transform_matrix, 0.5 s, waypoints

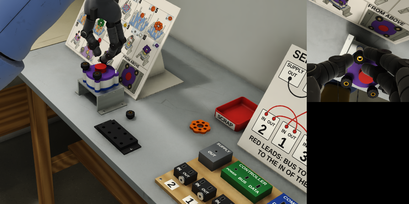R 653 8 134, 0 1 -100, 28 -96 -1, 14, tips 0 -18 176, 15 18 178, -15 18 178. Camera -159 -977 832, 60 57 -56, 71 -70 5
matrix: 0.961 0.277 0.005 0.653 0.277 -0.961 0.007 0.008 0.006 -0.006 -1.000 0.134; gripper: 0.014; thumb: 0.000 -0.018 0.176; index: 0.015 0.018 0.178; middle: -0.015 0.018 0.178

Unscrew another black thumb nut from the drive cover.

matrix: 0.755 -0.656 0.003 0.656 -0.656 -0.755 0.004 0.007 0.000 -0.005 -1.000 0.134; gripper: 0.015; thumb: 0.000 -0.019 0.176
